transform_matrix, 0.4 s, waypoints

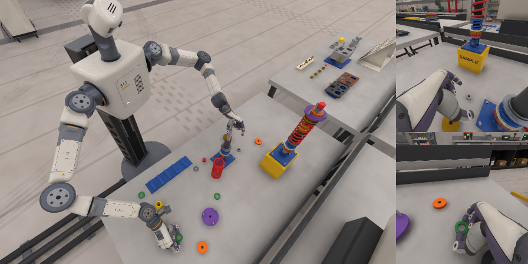R 608 -382 0, 44 37 -82, 64 -77 0, 18, tips 17 23 107, 17 68 108, 6 44 64, -10 42 57, -22 41 52. L 619 224 125, 29 -50 -82, -87 -50 0, 48, tips 15 -4 124, 15 -90 126, 6 -44 74, -10 -40 66, -21 -39 59. Base. Camera 721 -455 987, -28 54 -80, 87 49 3
right matrix: 0.626 0.644 0.441 0.608 0.525 -0.765 0.372 -0.382 0.577 -0.001 -0.817 0.000; gripper: 0.018; thumb: 0.017 0.023 0.107; index: 0.017 0.068 0.108; middle: 0.006 0.044 0.064; ring: -0.010 0.042 0.057; little: -0.022 0.041 0.052
left matrix: 0.408 -0.866 0.289 0.619 -0.710 -0.500 -0.496 0.224 0.574 -0.003 -0.819 0.125; gripper: 0.048; thumb: 0.015 -0.004 0.124; index: 0.015 -0.090 0.126; middle: 0.006 -0.044 0.074; ring: -0.010 -0.040 0.066; little: -0.021 -0.039 0.059
base: 0.000 0.000 0.000

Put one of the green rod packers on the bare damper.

right matrix: 0.580 0.706 0.407 0.609 0.578 -0.708 0.406 -0.285 0.575 0.000 -0.818 0.115; gripper: 0.003; thumb: 0.017 0.027 0.105; index: 0.018 0.063 0.107; ring: -0.011 0.042 0.057; little: -0.021 0.040 0.053
left gripper: 0.049; thumb: 0.015 -0.003 0.124; index: 0.015 -0.091 0.126; middle: 0.007 -0.044 0.073; ring: -0.010 -0.041 0.066; little: -0.021 -0.040 0.059
